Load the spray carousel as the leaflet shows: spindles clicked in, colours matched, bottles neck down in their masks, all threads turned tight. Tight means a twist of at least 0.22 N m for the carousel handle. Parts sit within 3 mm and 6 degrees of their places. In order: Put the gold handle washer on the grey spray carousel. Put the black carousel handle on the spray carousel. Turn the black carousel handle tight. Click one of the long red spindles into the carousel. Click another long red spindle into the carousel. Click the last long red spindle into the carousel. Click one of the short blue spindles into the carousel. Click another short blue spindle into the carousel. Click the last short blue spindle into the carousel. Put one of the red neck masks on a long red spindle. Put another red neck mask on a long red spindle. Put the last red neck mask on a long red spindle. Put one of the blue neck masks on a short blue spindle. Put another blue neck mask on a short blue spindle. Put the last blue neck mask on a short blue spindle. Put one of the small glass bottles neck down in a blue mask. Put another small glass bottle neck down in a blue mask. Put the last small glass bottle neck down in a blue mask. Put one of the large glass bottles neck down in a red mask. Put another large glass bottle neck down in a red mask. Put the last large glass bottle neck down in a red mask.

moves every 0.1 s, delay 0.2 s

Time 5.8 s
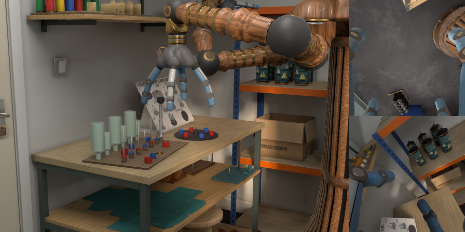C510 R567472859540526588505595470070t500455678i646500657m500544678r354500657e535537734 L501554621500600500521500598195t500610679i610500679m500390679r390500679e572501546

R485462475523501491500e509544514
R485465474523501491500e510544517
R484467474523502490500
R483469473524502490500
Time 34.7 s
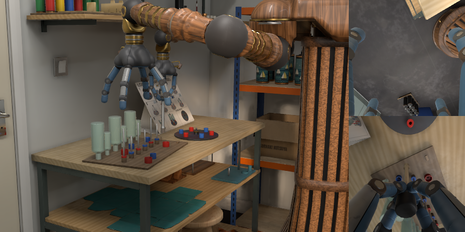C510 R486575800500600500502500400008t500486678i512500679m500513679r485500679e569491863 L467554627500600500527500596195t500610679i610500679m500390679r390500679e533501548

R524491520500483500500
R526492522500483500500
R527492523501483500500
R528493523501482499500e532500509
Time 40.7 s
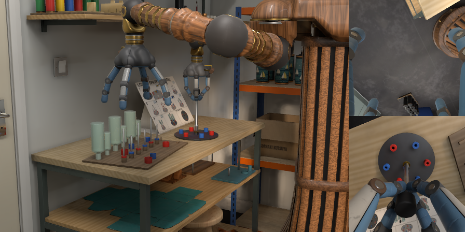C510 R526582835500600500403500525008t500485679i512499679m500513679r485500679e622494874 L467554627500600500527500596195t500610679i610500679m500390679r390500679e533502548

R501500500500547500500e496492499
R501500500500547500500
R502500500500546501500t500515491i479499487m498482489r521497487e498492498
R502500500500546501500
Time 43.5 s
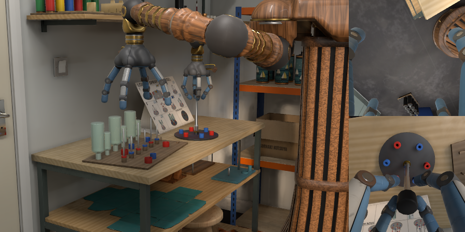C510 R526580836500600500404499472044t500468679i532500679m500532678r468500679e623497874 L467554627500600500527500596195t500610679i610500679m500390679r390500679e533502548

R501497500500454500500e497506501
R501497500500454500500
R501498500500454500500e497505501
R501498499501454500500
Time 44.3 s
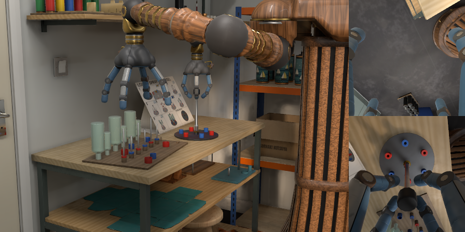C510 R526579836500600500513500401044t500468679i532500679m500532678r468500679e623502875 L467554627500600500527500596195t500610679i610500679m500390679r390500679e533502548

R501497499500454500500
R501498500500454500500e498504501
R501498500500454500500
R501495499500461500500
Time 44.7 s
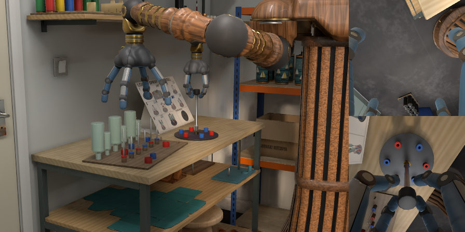C510 R526578835501600500574499433044t500468679i532500679m500532678r468500679e623505875 L467554627500600500527500596195t500610679i610500679m500390679r390500679e533501548

R502492499500472500500e499498500
R502491499500480500500
R502491499500485500500
R501494499500490500500
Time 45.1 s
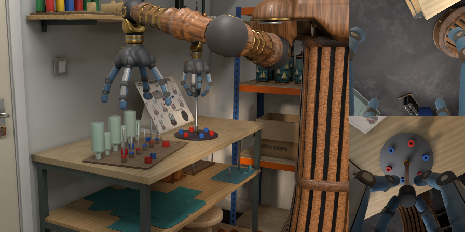C510 R526576835501600500598499480044t500468679i532500679m500532678r468500679e623505875 L467554627500600500527500596195t500610679i610500679m500390679r390500679e533502548

hold
hold
Ri499500500r501500500
Rt500505500i495500500m500496500r505500500
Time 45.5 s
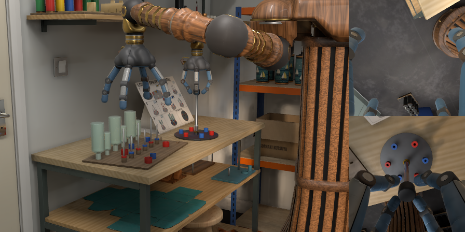C510 R526574835501600500600499492044t500468679i532500679m500532678r468500679e622505875 L467554627500600500527500596195t500610679i610500679m500390679r390500679e533502548

hold
Rt500505500i495500500m500496500r505500500
Rt500505500i495500500m500496500r506500500
Rt500505500i495500500m500496500r505500500
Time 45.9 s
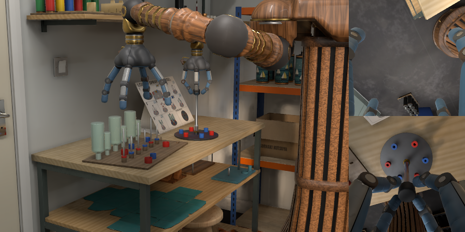C510 R526574835501600500600499492036t500473679i528500679m500529679r472500679e622505875 L467554627500600500527500596195t500610679i610500679m500390679r390500679e533502548

Rt500500499i494500500m500496500r506500500
Rt500499499i500500499m500495500r501500499
Rt500501500i497500499m499500500r502500499
Rt500509497i487500494m500490495r512500494
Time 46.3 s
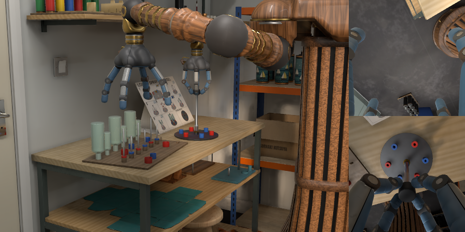C510 R526574835501600500600499491031t500474679i526500680m500525679r475500680e622505875 L467554627500600500527500596195t500610679i610500679m500390679r390500679e533502548

Rt500516493i477500488m500481489r522500488
Rt500519490i472500484m500475485r528500484
Rt500516492i476500487m500479488r524500487
R502499500500508500500t500512494i480500490m500483491r519500490
R502499500500519500500e499497500
R501499500500531500500t500513493i479500488m500482490r520499489
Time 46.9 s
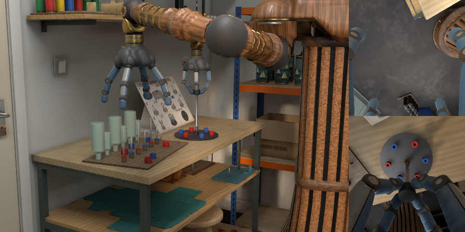C510 R526574835501600500599499490027t500477679i524500679m500524678r477501679e623505875 L467554627500600500527500596195t500610679i610500679m500390679r390500679e533502548

R501499500500541500500t500515492i476500487m500480489r523499487e498490499
R502499499500546500500t500518490i472500484m500476486r527499484
R502499499500546500500e499491499
R502499500500546500500i473501484
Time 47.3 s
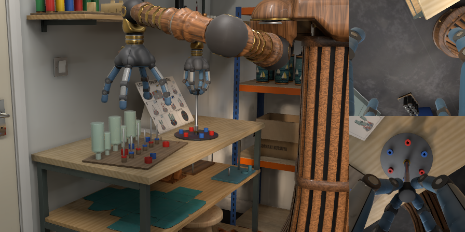C510 R526574835501600500582499442027t500477679i524500679m500524678r477500679e623501875 L467554627500600500527500596195t500610679i610500679m500390679r390500679e533502548

R502499500500547500500e500491499
R502499499500547500500
R502499499500547500500e498489498
R502499499500547500500
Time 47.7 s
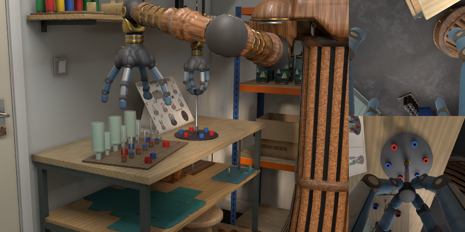C510 R526574835500600500524500403027t500477679i524500679m500523678r477500679e623498874 L467554627500600500527500596195t500610679i610500679m500390679r390500679e533502548

R502499499500546500500e498489498
R502499499500546500500
R502499499500547500500r526500485e498488498
R502499499500547500500
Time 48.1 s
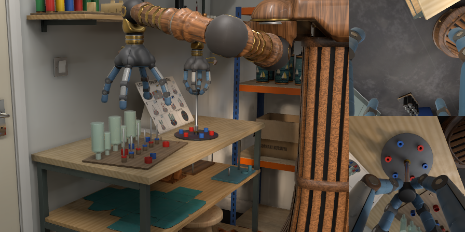C510 R526574835500600500455500411027t500477678i524500679m500523678r477500679e623493873 L467554627500600500527500596195t500610679i610500679m500390679r390500679e533502548

R502499499500546500500e498489498
R501499499500546500500e496487497
R501499499500547500500
R501499499500547501500e498487497
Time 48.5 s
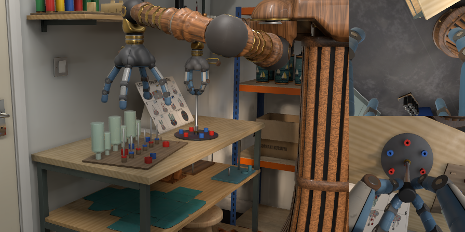C510 R526574835500600500407500462027t500477678i524500679m500523678r477501679e623487872 L467554627500600500527500596195t500610679i610500679m500390679r390500679e533502548

R502499499500547501500
R502499499499546500500e497486496
R501499499499546500500
R501499499500547500500e495485495
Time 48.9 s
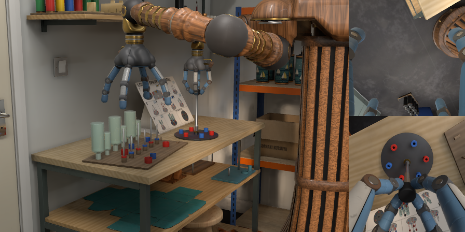C510 R527574835500600500405500533027t500477678i524501679m500524678r477501679e623481870 L467554627500600500527500596195t500610679i610500679m500390679r390500679e533501548

R501499499500548500500
R501499499500549500500e495484494
R501499499500549500500
R501499499500549500500e496483494
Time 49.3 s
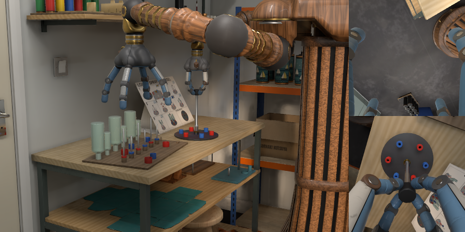C510 R526574835500600500451500587027t500477678i524500679m500524678r477501679e621474868 L467554627500600500527500596195t500610679i610500679m500390679r390500679e533502548

R501499500500549501500t500518489m500477487
R501499500500544501500e497495498
R501499499500536500500e501519508
R501499500500524500500e503529512
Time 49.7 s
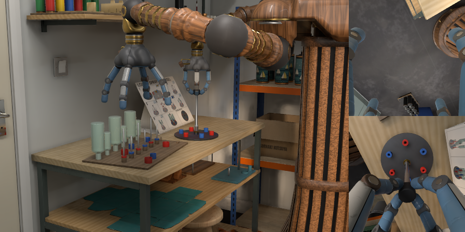C510 R526574835500600500523500597027t500477678i524500679m500524678r477501679e620469866 L467554627500600500527500596195t500610679i610500679m500390679r390500679e533501548

R501499500500510500500
Rt500516491i476501487m500480489r523500487
Rt500513493i481501490m501484492r519500490
R501499499500500500500
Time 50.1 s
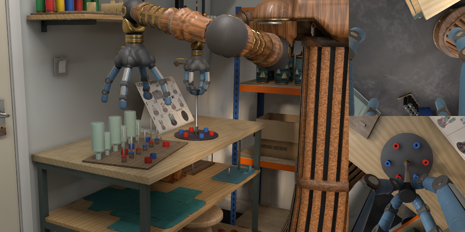C510 R526574835500600500550500587027t500477678i524501679m500524678r477501679e621475868 L467553627500600500527500596195t500610679i610500679m500390679r390500679e533501548

hold
hold
hold
hold
R501499499500488500500t500509496i487500494m500489495r513500494e502524509
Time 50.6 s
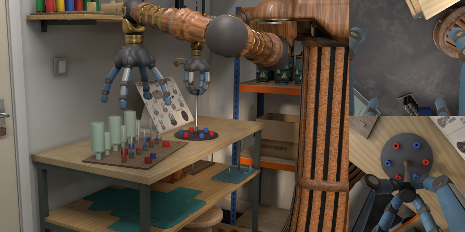C510 R526574835501600501550499587027t500477678i524501679m500524678r477501679e621475868 L467554627500600500527500596195t500610679i610500679m500390679r390500679e533502548

R501499500500475500500t500502499i497500499m500497499r503500499
R501499500499463500500t500499500i501500500m500501500r499500500
R501500499500455500500t500499500i501500500r499500500
R501500500500453500500t500498499i502500499m501502499r499500499e499515504
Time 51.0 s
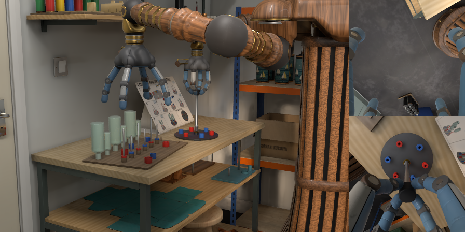C510 R526574835500600500518500598030t500476679i525501680m499526679r476501680e622484871 L467554627500600500527500596195t500610679i610500679m500390679r390500679e533501548

R501500500500453500500t500498499i502499499m501502499r498500499
R501499500500453500500t500493500i507499500m501506500r492500499e499512503
R501500500500454500500i506499500r492500500
R501500500500454500500m500504501r494500500e499512503
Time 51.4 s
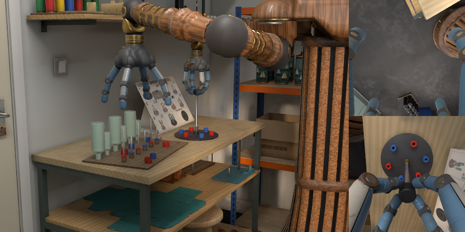C510 R526574835500600500448500586036t500473678i528501679m500529678r473501679e623490873 L467554627500600500527500596195t500610679i610500679m500390679r390500679e533502548

R501500499500454500500m500501500r498499500
R501499499500454500500r500499500e497509502
R501499500500453500500
R501499500500453500500r501500500e498510502
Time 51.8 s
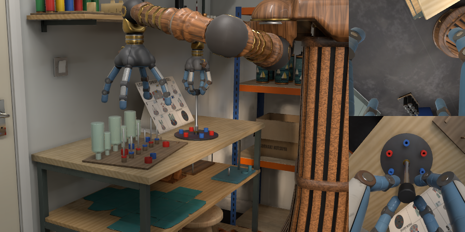C510 R526574835499600500405499532044t500468678i532500679m500532679r467500679e624495874 L467554627500600500527500596195t500610679i610500679m500390679r390500679e533501548

R501500500500454500500
R501500500501454500500e495508501
R501499500501454500500
R501499499500454500500e496507501
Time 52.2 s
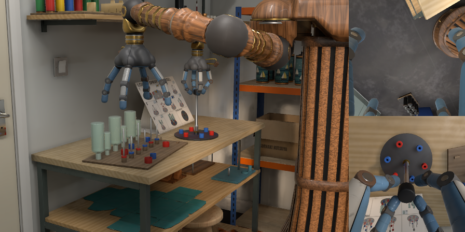C510 R526574835499600500408499462044t500468678i532500679m500532679r468500679e624500875 L467554627500600500527500596195t500610679i610500679m500390679r390500679e533502548

R501500499500454500500
R501500500500454500500
R501499500500454500500e497499500
R501499500500455500500e496492499
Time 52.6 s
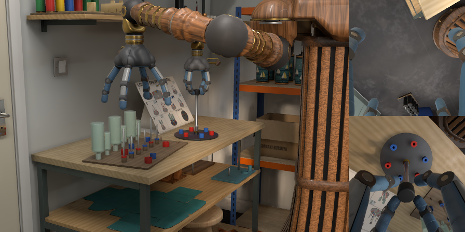C510 R526574835500600499455499411044t500468678i532500679m500532679r468500679e623504875 L467554627500600500527500596195t500610679i610500679m500390679r390500679e533501548

R501499499500455500500
R501500499500455500500e496507501
R501500500500454500500
R501499500500454501500e499508501
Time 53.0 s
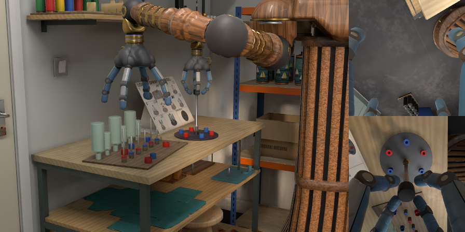C510 R526574835501600499522499403044t500468678i532500679m500532679r468500679e623504875 L467554627500600500527500596195t500610679i610500679m500390679r390500679e533502548

R501499500500454501500
R502499500501454500500e497506501
R501500500501454500500
R501500499500458500500e498506501
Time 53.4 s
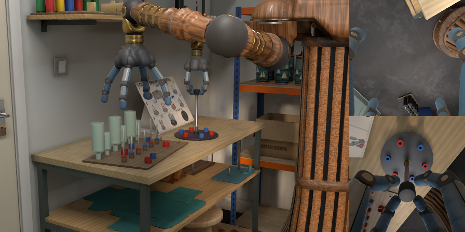C510 R526574835500600500580499441044t500468678i533500679m500532679r468500679e623508875 L467554627500600500527500596195t500610679i610500679m500390679r390500679e533501548

R501500499500466500500
R501499500500478500500
hold
hold
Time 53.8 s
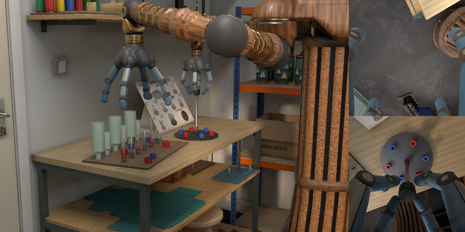C510 R526574835501600500599499488044t500468678i533500679m500532679r468500679e622510876 L467554627500600500527500596195t500610679i610500679m500390679r390500679e533502548

R501499500500500500500i499500500
Rt500504500i495500500m500496500r505500500
hold
Rt500504500i495500500m500496500r505500500
Rt500504500i495500500m500495500r505500500
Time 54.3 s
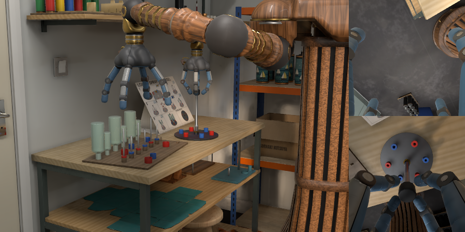C510 R526574835501600500599499489040t500470678i530500679m500531679r470500679e622510876 L467554627500600500527500596195t500610679i610500679m500390679r390500679e533502548

Rt500504500i495500500r505500500
Rt500504500i494500500m500495500r505500500
Rt500499500i500500499m500495500r505500500
Rt500501499i496500498m500498499r503500499
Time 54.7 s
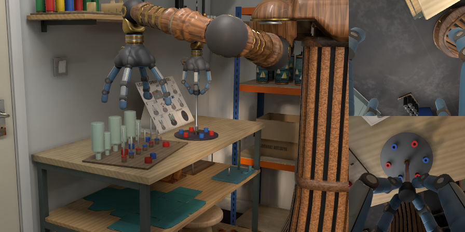C510 R526574835501600500599499489031t500475679i526500680m500526679r475500679e622510876 L467554627500600500527500596195t500610679i610500679m500390679r390500679e533502548

Rt500508496i486500493m500489494r512500493
Rt500514493i478500489m499482490r519500489
R501500500500508500500
R501499499500519500500e498496500
R501499499500531500500m500483491
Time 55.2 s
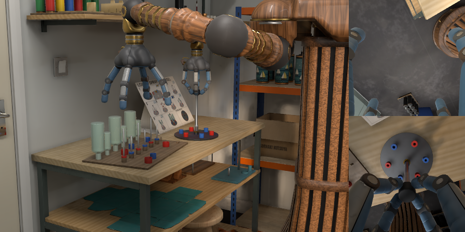C510 R526574835501600500599499488027t500476678i524500679m500524678r477500679e622510876 L467554627500600500527500596195t500610679i610500679m500390679r390500679e533502548

R501499499500540500500t500512494i479499489m500482490r519500489e500493500
R501499499500545500500t500515492i475499486m500478487r523500486
R501499499500547500500t500517491i473500484m500476486r525500485e501492500
R502499500500547500500
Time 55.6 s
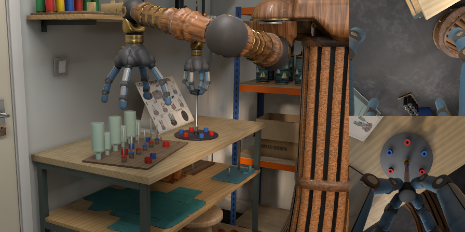C510 R526574835501600500581499441027t500476678i524500679m501523678r477500678e622507875 L467554627500600500527500596195t500610679i610500679m500390679r390500679e533502548

R502499499500546500500
R501499499500546500500e498491499
R502499499500546500500
R502499499500546500500
